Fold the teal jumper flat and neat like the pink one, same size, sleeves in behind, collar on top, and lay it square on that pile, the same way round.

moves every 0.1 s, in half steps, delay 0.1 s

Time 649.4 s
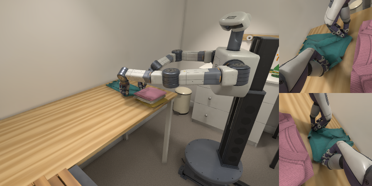C525 R508625548501600500401501515000t514541625i521552626m505548624r488547622l472549609e586567608 L478625526500600500507500400000t515455624i523447626m504447625r488453622l472451609e546569462

R499468496 L504472502
R502468496 L503474498
R502468496 L504476495
R502470496 L504478495
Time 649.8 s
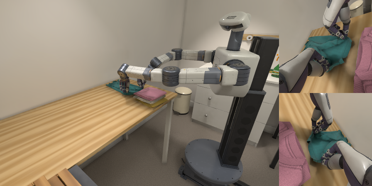C525 R508618547500600500401500515000t514541625i521552626m505548624r488547622l472549609e586564607 L479620527500600500507500400000t515455624i523447626m504447625r488453622l472451609e546567459

R503482498 L502484496
R502494499 L502494499
hold
hold
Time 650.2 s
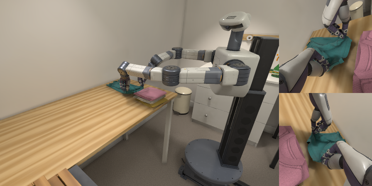C525 R508614546500600500401500515000t514542625i521553626m505546623r488547622l472549609e586563607 L479617526500600500507500400000t515455624i523447626m504447625r488453622l472451609e545566457

hold
hold
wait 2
R503490501 L502492499
R503480501 L501480497
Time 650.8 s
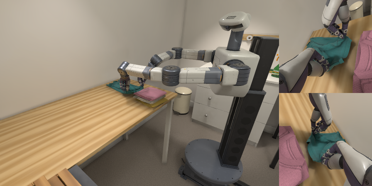C525 R508614546501600500401501515000t514542625i522553626m505546623r488547622l472549609e586562608 L480616526500600499507499400000t515455624i523447626m504447625r488453622l472451609e545565457

R504468499 L501470494
R509462499 L503466491
R509456496 L507462488
R510454493 L508458487
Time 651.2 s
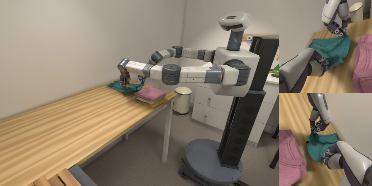C525 R510606546500600500401500515000t514542625i522553626m505546623r488547622l472549609e586559608 L480609525500600500507500400000t515455624i523447626m504447625r488453622l472451609e545562453

R513454491 L510460486
R515460490 L513462484502500499500e500474467
R516462485 L517464479
R519462478 L521464477
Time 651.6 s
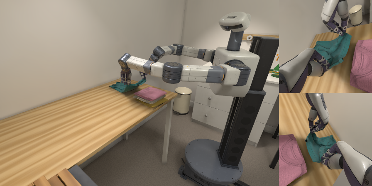C525 R513597544500600500401500515000t514542625i522553626m505546623r488547622l472549609e586554608 L483601521500600500507500400000t515455624i523447626m504447625r488453622l472451609e545557446

R524462472 L526466473
R528466470 L528468470
R529472471 L531474467
R529476471 L532478469
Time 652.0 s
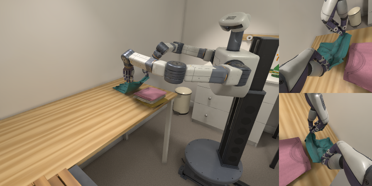C525 R518589538500600500401500515000t514542625i522553626m505546623r488547622l472549609e586550606 L489594515500600500507500400000t515455624i523447626m504447625r488453622l472451609e546554434

R529482471 L532482469
R529484471 L531484467
R531488470 L531488467
R531490470 L533488466
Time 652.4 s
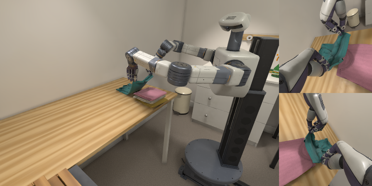C525 R525586531500600500401500515000t514542625i522553626m505546623r488547622l472549609e585547604 L496591508500600500507500400000t515455624i523447626m504447625r488453622l472451609e548553423

R531490470 L536490467e515490454
R534490468 L536490467e520486451
R534492468 L536490467e517492457
R534494468 L534492465
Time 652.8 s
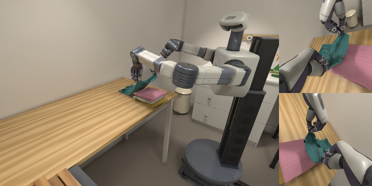C525 R532584525500600500401500515000t514542625i522553626m505546623r488547622l472549609e583545600 L504588501500600500507500400000t515455624i523447626m504447625r488453622l472451609e552551413

R534494468 L533492466
R534494468 L532494469
R532494469 L532494472
R527496472 L528496474
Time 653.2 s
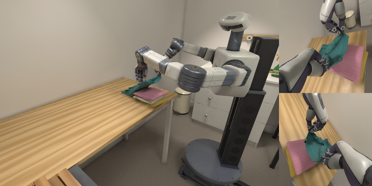C525 R539583518500600500401500515000t514542625i522553626m505546623r488547622l472549609e581543596 L511587494500600500507500400000t515455624i523447626m504447625r488453622l472451609e557551404

R523498477 L523496477
R518498483 L518498483
R509498492
R503500498 L502500499
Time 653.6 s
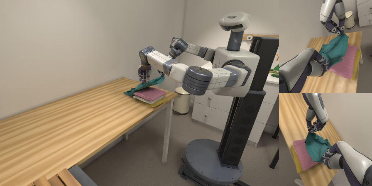C525 R543582514500600500401500515000t514542625i522553626m505546623r488547622l472549609e580542593 L515587490500600500507500400000t515455624i523447626m504447625r488453622l472451609e560551400

hold
hold
hold
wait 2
R506500494 L506500494
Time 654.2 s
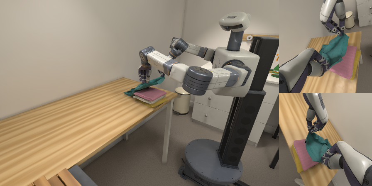C525 R543582514500600500401500515000t514542625i522553626m505546623r488547622l472549609e580542593 L515587490500600500507500400000t515455624i523447626m504447625r488453622l472451609e559551400

R511500488 L511500488
R517498482501502502500 L517500482
R522498478 L522500478
R527500475 L526500473e519496475
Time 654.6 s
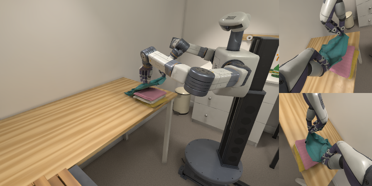C525 R546582512500600500401500516000t514542625i522553626m505546623r488547622l472549609e579541590 L518587488500600500507500400000t515455624i523447626m504447625r488453622l472451609e562552396

R528500474e495484477 L527500472
R528500474e501466476 L528498474
R529500471e500468474 L530500473500502500500
R529500471e501466473 L529500471
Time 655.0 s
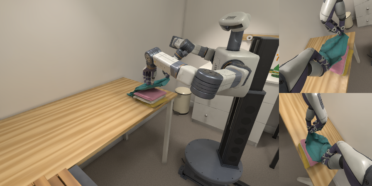C525 R552582506500600500401500516000t514542625i522553626m505546623r488547622l472549609e578536585 L524587482500600500507500400000t515455624i523447626m504447625r488453622l472451609e568552390

R529502471e503464472 L527500472
R527502475e502472474 L527500475
R524500479 L523502477
R519500482 L519502482
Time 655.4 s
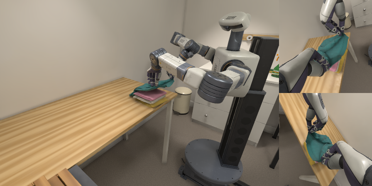C525 R558583500500600500401500516000t514542625i522553626m505546623r488547622l472549609e578530579 L530587476500600500506500400000t515455624i523447626m504447625r488453622l472451609e573553384

R513500487 L514502488
R507500493 L507500493
hold
R500500500 L500500500
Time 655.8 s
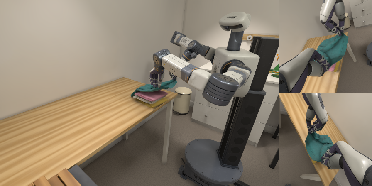C525 R560583498500600500401500516000t514542625i522553626m505546623r488547622l472549609e578529577 L532587474500600500507500400000t515455624i523447626m504447625r488453622l472451609e575553383

hold
hold
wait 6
R497494502 L497494502
R493486504 L492488503
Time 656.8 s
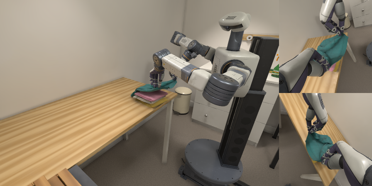C525 R560582498500600500401500516000t514542625i522553626m505546623r488547622l472549609e578529577 L532587474500600500507500400000t515455624i523447626m504447625r488453622l472451609e574553383

R489480505 L491480504498498501500
R487474506500498500500 L489476505
R484470508 L484472505
R482468509 L483470507
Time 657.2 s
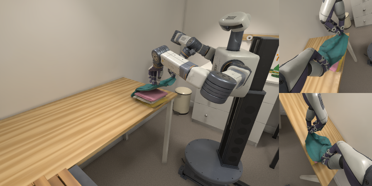C525 R557577499500600500401500515000t514542625i522553626m505546623r488547622l472549609e579528579 L529582475500600499507499400000t515455624i523447626m504447625r488453622l472451609e572551385

R482468509 L484468508
R481466510 L484468508
R479466512 L482470509
R479468512 L479470509
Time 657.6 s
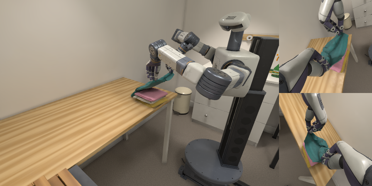C525 R553570502500600500401500515000t514542625i522553626m505546623r488547622l472549609e581525581 L525575477500600500507500400000t515455624i523447626m504447625r488453622l472451609e569549389

R478468510 L479468509e488480518
R481466508 L483466507
R488466503e514476503 L491468504
R494466499e521462498 L496468498
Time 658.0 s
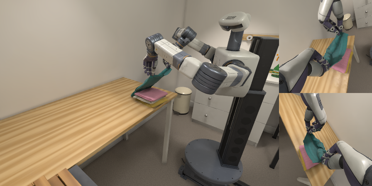C525 R549563503500600500401500515000t514542625i522553626m505546623r488547622l472549609e583522582 L522568478500600499507499400000t515455624i523447626m504447625r488453622l472451609e567545392

R501466494e517466493 L503468493
R508470490e509478492 L508470490
R509478489e506486491 L508476490
R508484490 L508484490
